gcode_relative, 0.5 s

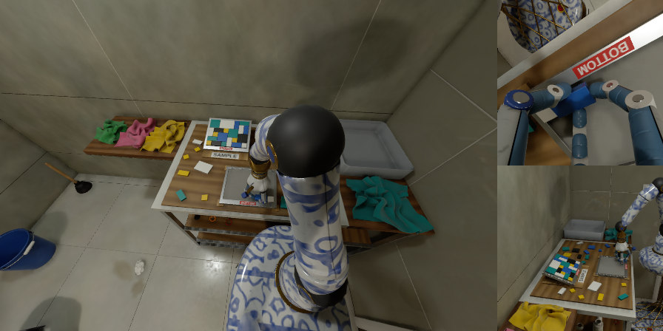R 343 152 46, -13 -2 -99, 86 49 -12, 28, tips 0 -20 147, 18 10 146, -22 12 147. Base. Head 6 53. Camera 14 159 702, 60 6 -80, 11 -99 0

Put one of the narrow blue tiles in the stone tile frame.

G91 G1 X-1.0 Y-0.9 Z-4.3 A0.0 B0.0 C0.0 S12.7
